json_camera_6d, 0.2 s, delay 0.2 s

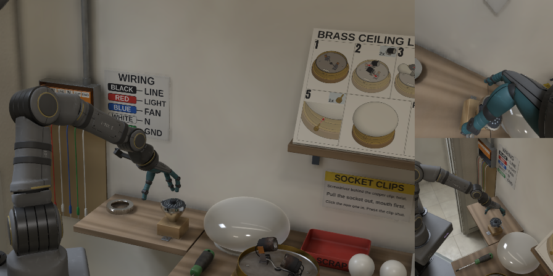R -136 158 1685, -3 95 32, 75 -19 63, 81, tips 13 -15 101, 18 90 104, 4 94 103. Base. Camera 800, 3 -95 -32
{"arm": {"position": [-0.136, 0.158, 1.685], "rotation": [-0.658, -0.264, 0.706, 0.753, -0.188, 0.631], "gripper": 0.081, "thumb": [0.013, -0.015, 0.101], "index": [0.018, 0.090, 0.104], "middle": [0.004, 0.094, 0.103]}, "base": [0.000, 0.000, 0.000]}

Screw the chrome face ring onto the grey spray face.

{"arm": {"position": [-0.225, 0.173, 1.764], "rotation": [-0.658, -0.265, 0.705, 0.752, -0.189, 0.631], "gripper": 0.081, "thumb": [0.013, -0.015, 0.100], "index": [0.018, 0.096, 0.101], "middle": [0.004, 0.095, 0.102]}, "base": [0.000, 0.000, 0.000]}
